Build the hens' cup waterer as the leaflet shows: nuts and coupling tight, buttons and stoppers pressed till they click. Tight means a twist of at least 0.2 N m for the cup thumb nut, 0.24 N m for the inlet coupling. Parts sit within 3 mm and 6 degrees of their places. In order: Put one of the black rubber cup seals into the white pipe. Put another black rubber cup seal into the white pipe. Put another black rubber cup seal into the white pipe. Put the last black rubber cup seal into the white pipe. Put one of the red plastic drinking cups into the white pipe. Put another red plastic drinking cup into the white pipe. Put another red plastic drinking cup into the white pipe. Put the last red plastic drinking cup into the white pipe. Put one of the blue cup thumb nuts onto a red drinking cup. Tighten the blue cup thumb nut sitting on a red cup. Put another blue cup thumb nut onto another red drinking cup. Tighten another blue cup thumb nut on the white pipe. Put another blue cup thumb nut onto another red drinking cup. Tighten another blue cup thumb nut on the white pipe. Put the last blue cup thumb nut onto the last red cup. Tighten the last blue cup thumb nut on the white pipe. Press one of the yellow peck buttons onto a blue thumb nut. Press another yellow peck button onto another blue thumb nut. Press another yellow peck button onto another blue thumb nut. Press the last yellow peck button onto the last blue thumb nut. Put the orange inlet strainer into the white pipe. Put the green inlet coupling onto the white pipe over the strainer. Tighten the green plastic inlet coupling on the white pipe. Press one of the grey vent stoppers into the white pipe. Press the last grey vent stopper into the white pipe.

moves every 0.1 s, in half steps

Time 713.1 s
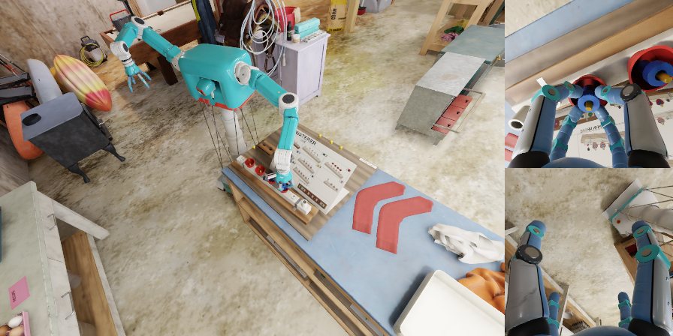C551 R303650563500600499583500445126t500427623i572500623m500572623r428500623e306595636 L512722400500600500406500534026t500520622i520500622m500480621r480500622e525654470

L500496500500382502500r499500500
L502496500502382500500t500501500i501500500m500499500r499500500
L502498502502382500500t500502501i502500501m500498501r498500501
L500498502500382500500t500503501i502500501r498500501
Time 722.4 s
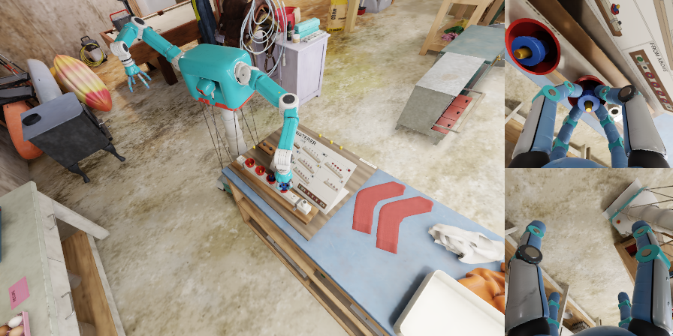C551 R303650563500600499583499445126t500427623i572500623m500572623r428500623e306595636 L512722401500600500574500567025t500519623i520500623m500481623r481500624e525655470

L500498500500572500500t500495500m500505500r502500499
L500498500498596500500t500500499i498500500m500501500
L500498500498606500500t500494496i492500496m500509495r510500495
L500498502498610500500t500488493i484500491m500518490r519500490
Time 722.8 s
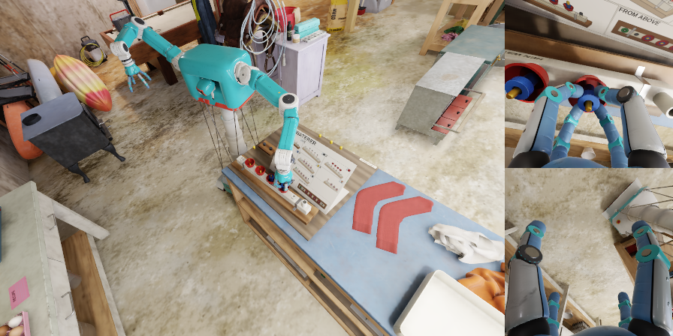C551 R303650563500600499583499445126t500427623i572500623m500572623r428500623e306595636 L512722400500600500600500508023t500518623i519500623m500482624r482500623e525655470

L500498502500610498500m500517491r518500491
L502496502498608498500t500489495
L500496502498608500500t500489495
L502496502498610500500i485500493m500517492
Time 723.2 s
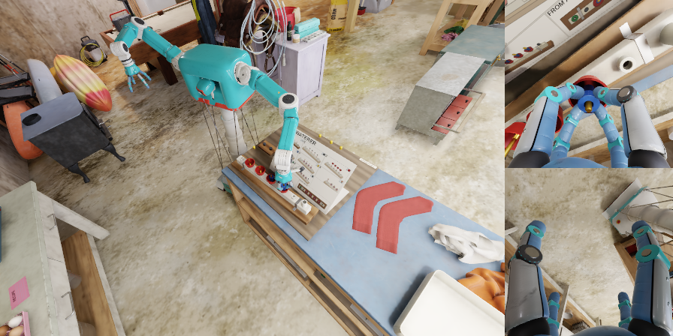C551 R303650563500600499583499445126t500427623i572500623m500572623r428500623e306595636 L512723400500600500573500432021t500517622i517500622m500483623r483500623e525654470

L502496502500610500500i485500492m500517491r518500491
L502496502498608498500t500488494i484500492
L502496502498610498500t500486493i482500490m500520489r520500489
L502496502498610500500i481500489m500521488r521500488
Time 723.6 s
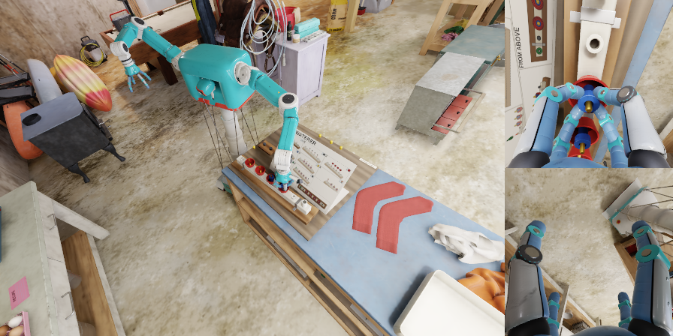C551 R303650563500600499583499445126t500427623i572500623m500572623r428500623e306595636 L512723400500600500499500400020t500517623i517500622m500483623r483500623e525654470

L502496500500608500500t500485492i480500489m500522488r523500487
L502496500498608500500
L502496500498610500500
L502496500498610498500
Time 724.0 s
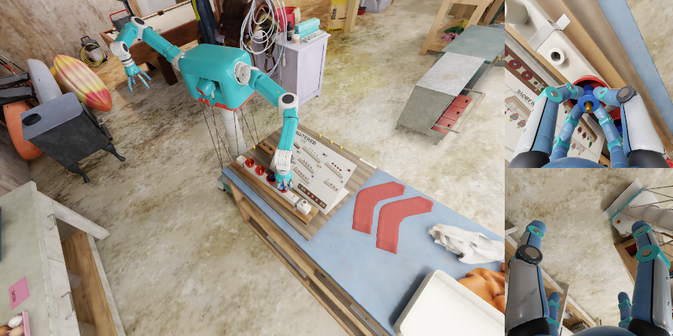C551 R303650563500600499583499445126t500427623i572500623m500572623r428500623e306595636 L512723401500600501426500433020t500517622i517500622m500483623r484500623e524654470

L502496500498610498500
L502496500498610500500
L502496500498608500500
L502496500498610500500
